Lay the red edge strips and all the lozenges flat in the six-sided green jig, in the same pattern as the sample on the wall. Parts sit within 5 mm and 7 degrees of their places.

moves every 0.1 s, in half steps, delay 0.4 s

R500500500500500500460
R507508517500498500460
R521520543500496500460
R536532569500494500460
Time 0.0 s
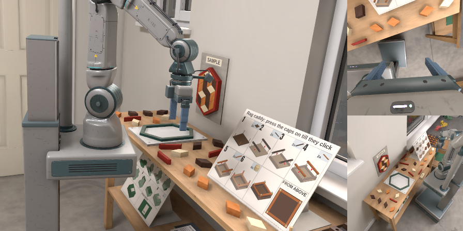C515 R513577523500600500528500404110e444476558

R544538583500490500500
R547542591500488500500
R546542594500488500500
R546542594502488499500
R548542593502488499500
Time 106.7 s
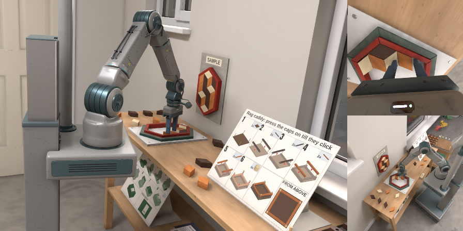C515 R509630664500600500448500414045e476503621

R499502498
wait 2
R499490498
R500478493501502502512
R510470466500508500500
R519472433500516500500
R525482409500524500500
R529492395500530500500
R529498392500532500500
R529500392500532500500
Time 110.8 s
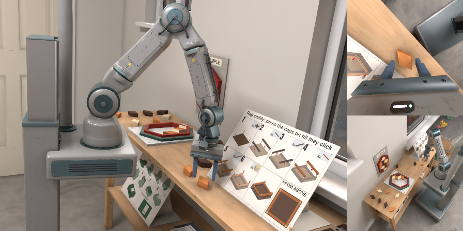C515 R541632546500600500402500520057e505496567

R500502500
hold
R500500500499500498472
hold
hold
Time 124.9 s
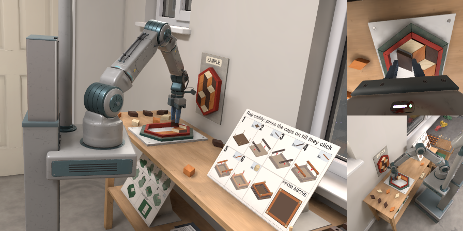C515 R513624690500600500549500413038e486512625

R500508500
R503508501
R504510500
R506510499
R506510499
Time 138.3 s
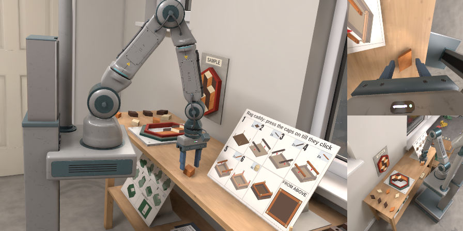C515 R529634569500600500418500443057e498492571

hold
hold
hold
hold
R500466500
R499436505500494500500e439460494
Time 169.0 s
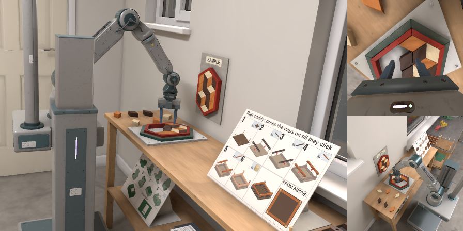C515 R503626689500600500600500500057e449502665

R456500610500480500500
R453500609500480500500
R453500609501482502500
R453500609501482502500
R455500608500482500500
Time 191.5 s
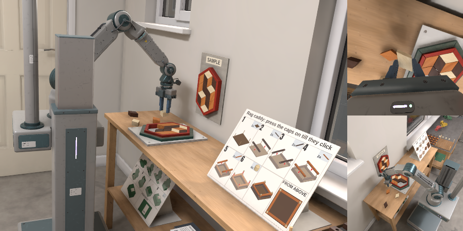C515 R498620716500600500579500439038e437506686

R493500430500462500500
R494502431500462500500
R493504432500462500500
R495514447499468498500
R497524463499478498500
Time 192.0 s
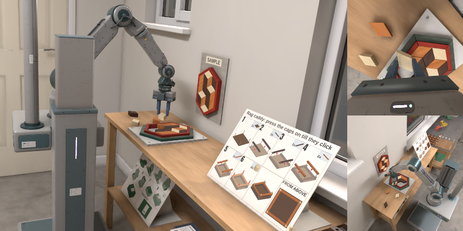C515 R497620698500600500596500471038e439500674

R498520480498488501500
R500508493
R498500501500500500500
hold
R500500500
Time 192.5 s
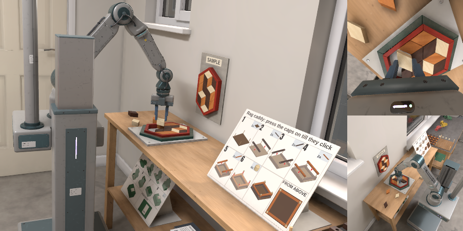C515 R495623685500600500600500498038e442497665

hold
hold
R501502502
R499506503
R499510503
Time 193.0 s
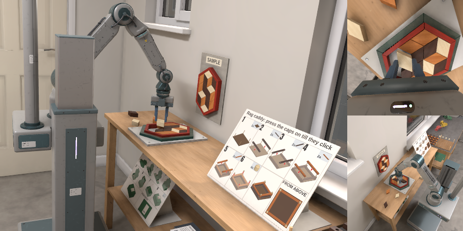C515 R495624684500600500600500498038e442497665

R500508500
R500506500
R500506500
R500508500
R500510500
R500510500
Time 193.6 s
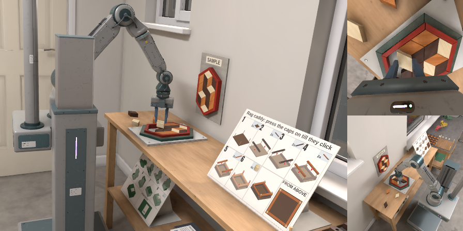C515 R495625685500600500600500498038e443498666

R500510500
R500510500
R501512502
R501510502500500500508
R500506500
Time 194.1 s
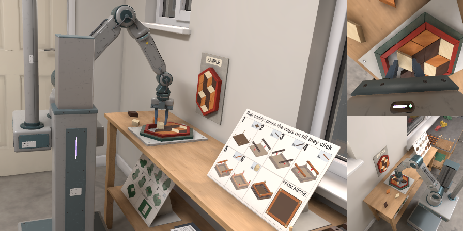C515 R495627685500600500600500498038e445499666

R502504499500500500510
R500502500500500500507
hold
hold
hold
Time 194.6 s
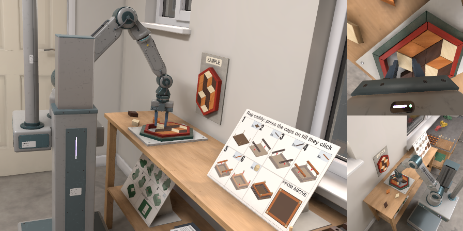C515 R495630685500600500600500498038e446501667

hold
R499488498
R499476505500500500512
R495470535502498499500
R488472570500496500500
R482482596500494500500
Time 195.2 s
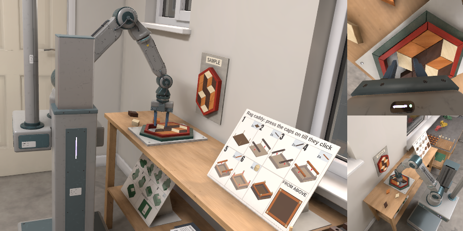C515 R496630685500600500600500498045e446501667

R480494607500492500500
R482500611500492500500e483522559
R481502609500492500500e483524559
R480508604500492500500
R484516591500494500500
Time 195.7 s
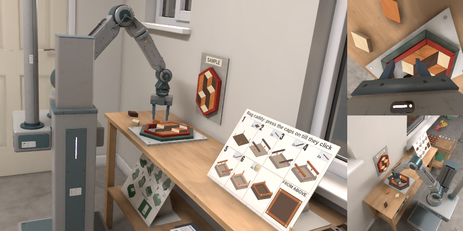C515 R493624697500600500600500501057e441499671

R489528560500496500500
R496536528
R500526507503498501500
R500510500
hold
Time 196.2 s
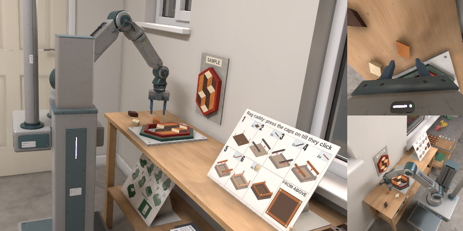C515 R489625721500600500600500507057e438506686

hold
R500502500
R500504500
R500508500499500498500
R500512500
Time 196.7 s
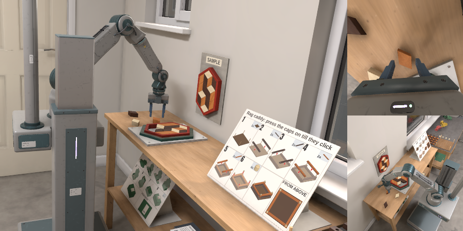C515 R488631727500600500600500509057e440510688

R500512500
R502510499
R502510499
hold
hold
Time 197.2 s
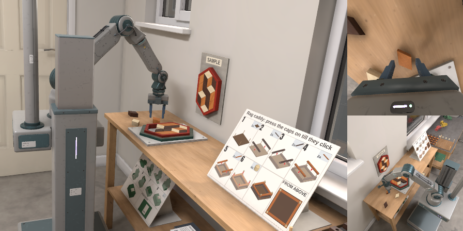C515 R488632727500600500600500509057e440510689

hold
R500500500500500500472
hold
hold
hold
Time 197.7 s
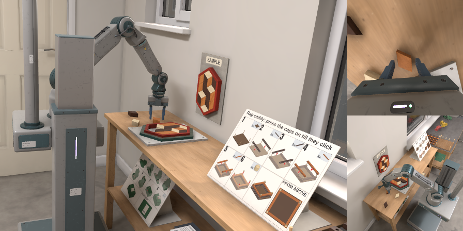C515 R488634727500600500600500509057e441512690

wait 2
R499468498500498500500
R498438497500494500500
R499426479500480500500
R501440458500468500500
R505464437500460500500
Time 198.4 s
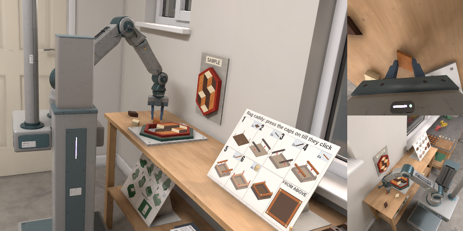C515 R488634727500600500600500509038e441512690

R503484426500460500500
R503498419500460500500
R503500419500460500500
R504498416500460500500
R503498419498460501500
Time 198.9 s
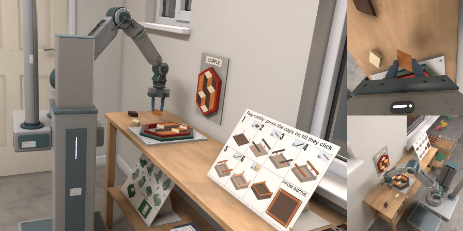C515 R488620717501600500595499533038e438501680

R503500419498460501500
R503500419499460498500
R504502416500460500500
R504506421500462500500
R504516440500470500500
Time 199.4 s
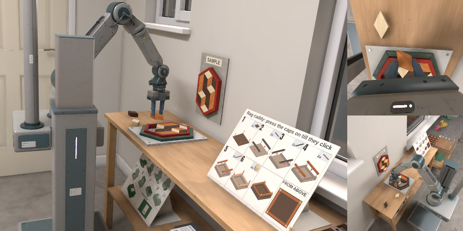C515 R489620696500600500577500564038e440496666

R502524460500480500500
R500520481
R500508493
R499500498499500498500
hold
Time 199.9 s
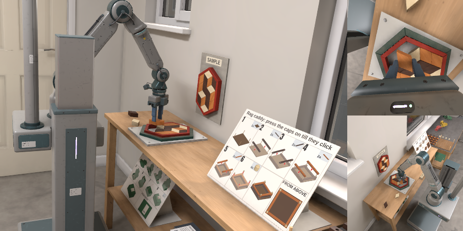C515 R490622678500600500553500585038e442493654

hold
hold
R499504503
R499508503500498500500
R499512503
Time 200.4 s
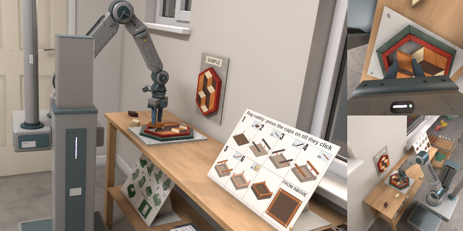C515 R490624676500600500551500586038e444494653

R500512500
R500512500
R500512500
R500510500
R500510500
R502510499
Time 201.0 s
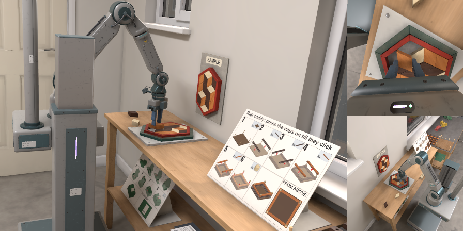C515 R490626677500600500551500586038e445495654

R502510499500500500508
R499508498
R499506498500500500510
R500502500500500500507
hold
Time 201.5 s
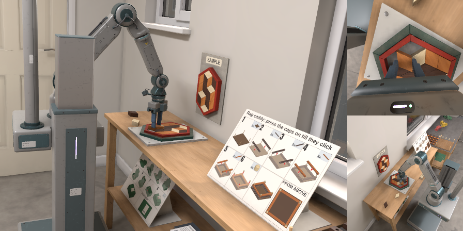C515 R490629677500600500551500586038e447497654

hold
hold
hold
hold
R500488500
